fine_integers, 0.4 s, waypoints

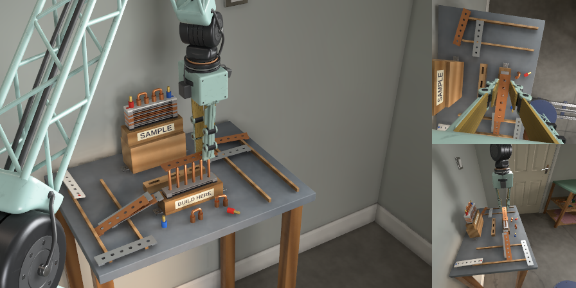R 553 -590 962, 0 0 -100, -100 0 0, 31. Base. Camera -597 18 1795, 74 -41 -53, -49 -87 -1
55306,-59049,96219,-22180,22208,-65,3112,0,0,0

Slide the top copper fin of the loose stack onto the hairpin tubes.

55340,-58793,94240,-22168,22200,-29,2211,-15,5,-1
